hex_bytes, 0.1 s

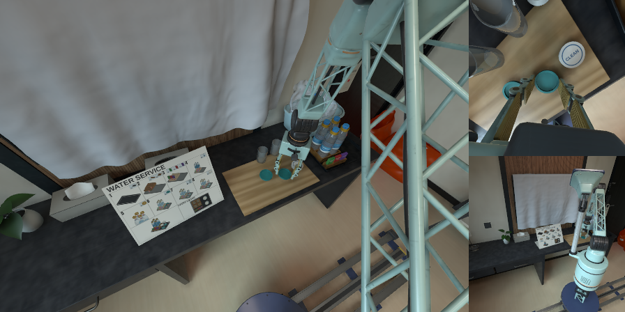R 269 787 563, 0 100 0, 92 0 -38, 67. Base. Camera 820, 0 76 65, 100 0 0

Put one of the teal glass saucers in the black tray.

8008007D3800800800A3E800800800
